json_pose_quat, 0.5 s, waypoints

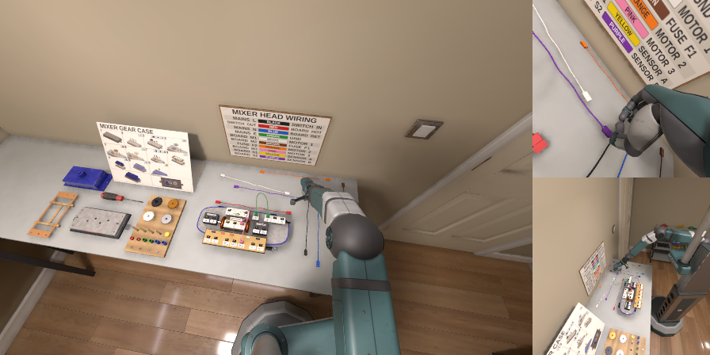R 190 673 48, 7 0 -100, 11 99 0, 0, tips 17 34 105, 19 55 106, 6 44 73. Base. Head 82 58. Camera -50 241 930, 7 52 -85, 99 -14 0
{"arm": {"position": [0.190, 0.673, 0.048], "rotation": [0.036, 0.056, 0.998, 0.000], "gripper": 0.000, "thumb": [0.017, 0.034, 0.105], "index": [0.019, 0.055, 0.106], "middle": [0.006, 0.044, 0.073]}, "base": [0.000, 0.000, 0.000], "head": [1.432, 1.014]}

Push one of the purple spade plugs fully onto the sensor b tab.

{"arm": {"position": [0.192, 0.672, 0.055], "gripper": 0.001, "thumb": [0.018, 0.035, 0.107], "index": [0.018, 0.059, 0.108], "middle": [0.006, 0.044, 0.074]}, "base": [0.000, 0.000, -0.001]}
